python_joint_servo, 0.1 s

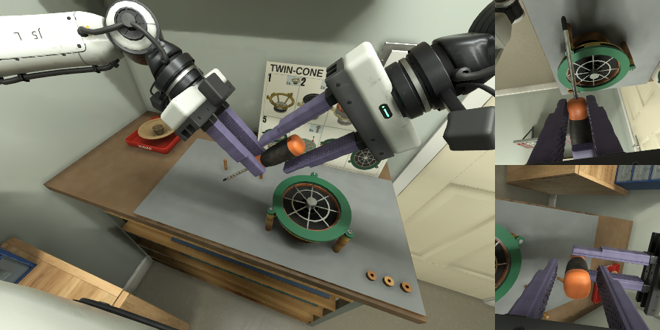R joints 94 39 -71 114 -70 64 -100, 394 32 266, 3 71 -71, 5 71 71, 55. L joints 116 55 -104 113 -43 57 -46, 396 65 234, -5 -70 -71, 100 -6 -1, 27. Torso joints 385. Base. Head 15 45. Camera 149 21 476, 68 18 -71, 26 -97 0
right.servo_j([1.634, 0.684, -1.239, 1.984, -1.227, 1.116, -1.745])
right.gripper.move(0.055)
left.servo_j([2.019, 0.964, -1.819, 1.975, -0.752, 0.995, -0.810])
left.gripper.move(0.027)
torso.move(0.385)
base.move(0.000, 0.000, 0.000)
head.move(0.263, 0.785)

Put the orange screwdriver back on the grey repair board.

right.servo_j([1.656, 0.754, -1.179, 1.978, -1.142, 1.188, -1.791])
left.servo_j([2.022, 1.010, -1.853, 2.011, -0.808, 0.960, -0.757])
left.gripper.move(0.012)
